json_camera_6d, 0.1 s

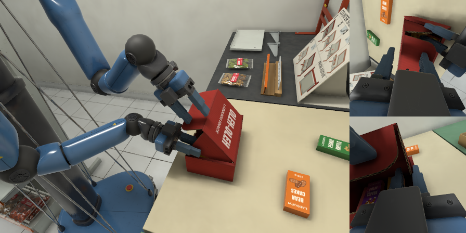R 70 94 615, 91 31 -28, -42 67 -62, 22. L 59 -6 578, 64 70 32, -69 34 65, 54. Camera 573, -12 -77 -63
{"right": {"position": [0.070, 0.094, 0.615], "rotation": [0.001, -0.678, -0.735, -0.416, 0.668, -0.617], "gripper": 0.022}, "left": {"position": [0.059, -0.006, 0.578], "rotation": [-0.344, 0.631, -0.695, -0.685, 0.337, 0.646], "gripper": 0.054}}

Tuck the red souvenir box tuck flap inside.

{"right": {"position": [0.056, 0.091, 0.619], "rotation": [0.037, -0.678, -0.734, -0.379, 0.670, -0.638], "gripper": 0.022}, "left": {"position": [0.060, -0.005, 0.579], "rotation": [-0.343, 0.629, -0.698, -0.684, 0.343, 0.644], "gripper": 0.054}}
